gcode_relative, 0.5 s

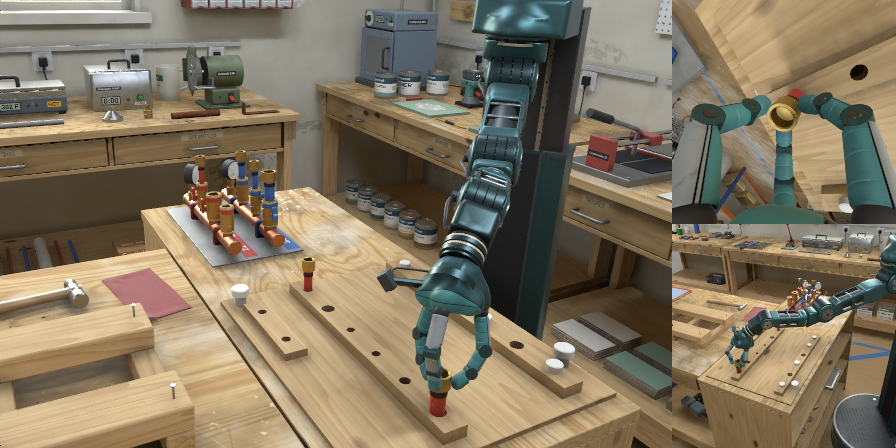R 796 148 87, 30 6 -95, -95 1 -30, 30, tips 0 -24 152, 22 12 153, -18 10 153. Base. Camera 1510 380 594, -81 -46 -37, -50 87 3

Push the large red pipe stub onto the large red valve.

G91 G1 X0.0 Y0.0 Z0.0 A0.0 B0.0 C0.0 S9.8
M100 (thumb) 0.0 23.1 -13.5
M100 (index) -29.6 -16.9 -21.5
M100 (middle) 30.8 -17.5 -22.5
